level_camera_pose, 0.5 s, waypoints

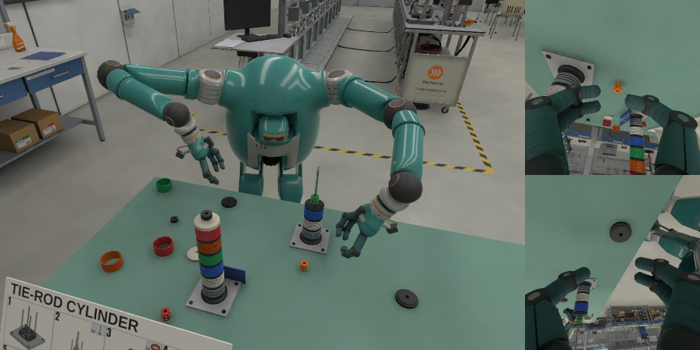R -139 610 950, 45 89 2, 3 -4 100, 60, tips 0 -39 138, 12 38 139, -12 38 139. L 214 651 678, -49 86 12, -9 9 -99, 30, tips 0 24 129, 12 -23 131, -12 -23 131. Base. Camera 746, 0 54 84, 100 -1 0
R465653487545589502503496600060t500500500i500500500m500500500 L553663419451586512491509401030t500500500i500500500m500500500 B500500500

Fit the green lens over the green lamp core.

R424659508541590516468497595060
